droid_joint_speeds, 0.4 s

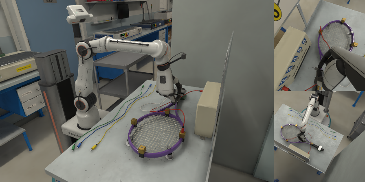R joints -10 7 88 -23 84 87, 645 145 139, 31 63 -71, 0 -74 -67, 0, tips 24 52 155, 26 78 157, 9 64 88, -14 61 79, -31 60 72. Torso joints 288. Base. Camera 870 -755 619, -43 79 -44, 89 46 -5

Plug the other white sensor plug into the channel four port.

[0.01, 0.03, -0.02, 0.00, -0.01, 0.00, 1.00, 0.000, 0.000, 0.000, 0.000, 0.000, 0.000, 0.000, 0.000, 0.000, 0.000, 0.000, 0.000, 0.000, 0.000, 0.000, 0.000, 0.000, 0.000, 0.000]
